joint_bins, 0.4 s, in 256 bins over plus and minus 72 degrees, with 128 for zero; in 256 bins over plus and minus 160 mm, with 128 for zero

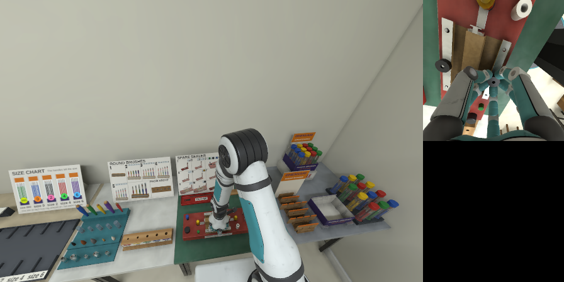R joints -17 35 137 -1 8 -126, 375 97 81, -1 -1 -100, -81 59 0, 19, tips 0 -17 146, 16 -5 146, 10 14 147, -11 14 147, -16 -5 146. Torso joints 756. Base. Camera 29 178 958, 80 -9 -60, -11 -99 0

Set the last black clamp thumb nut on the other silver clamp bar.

128 129 128 128 128 128 6 128 128 128 128 128 128 128 128 128 128 128 128 128 128 128 128 128 128 128
